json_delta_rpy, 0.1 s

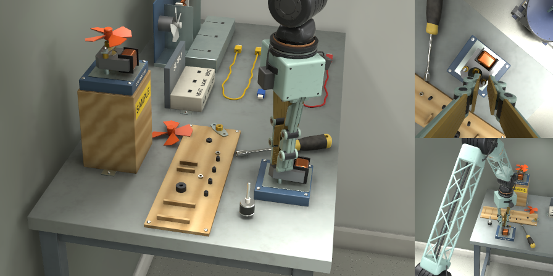R 676 -241 89, 1 0 -100, -49 87 0, 18. Camera 623 938 841, 15 -84 -52, -98 -19 2

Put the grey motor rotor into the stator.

{"arm": {"position": {"x": -0.1, "y": 0.1, "z": 10.1}}}
